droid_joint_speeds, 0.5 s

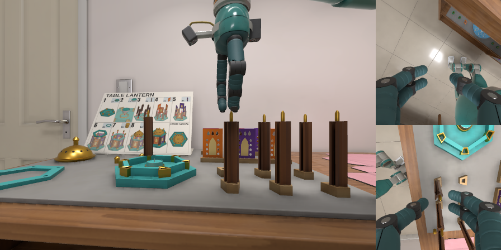R joints 126 84 -73 121 -66 98 -82, 405 -222 162, 4 -3 -100, 86 -50 5, 31, tips 0 -25 145, 12 24 147, -12 24 147. L joints 155 106 -92 122 -54 110 -37, 327 324 235, 0 0 -100, 0 -100 0, 35, tips 0 27 145, 12 -25 146, -12 -25 146. Torso joints 403. Base. Head -25 0. Camera 180 -37 123, 91 -42 0, -42 -91 0

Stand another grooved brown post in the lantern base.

[-0.12, 0.01, -0.12, 0.13, -0.16, -0.18, 0.02, 0.99, 0.000, 0.022, -0.007, 0.000, -0.019, -0.007, 0.000, -0.018, -0.005, 0.00, 0.00, 0.00, 0.00, 0.00, 0.00, 0.00, 0.72, 0.000, 0.000, 0.000, 0.000, 0.000, 0.000, 0.000, 0.000, 0.000, -0.001, 0.000, 0.000, 0.000, 0.00, 0.00]
